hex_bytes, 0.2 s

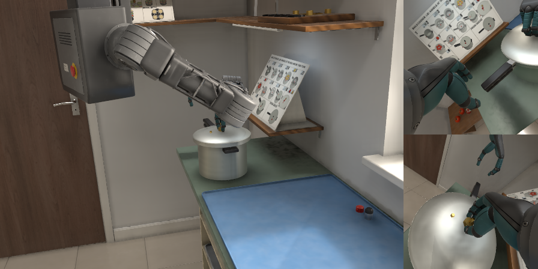R 56 488 1600, -1 100 0, -20 0 98, 20, tips 15 30 124, 23 66 124, 6 64 124, -10 43 56. L -36 443 1866, 1 100 1, -100 1 -4, 60, tips 15 -9 124, 21 -84 125, 4 -84 125, -12 -85 122. Base. Camera 687, -2 31 95, 100 6 0

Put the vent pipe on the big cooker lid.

7FF7EE7F380D7EE9FEF288008008008008008008008008008008008008008008008008008005FF800800800800800800800800800800800800800800800
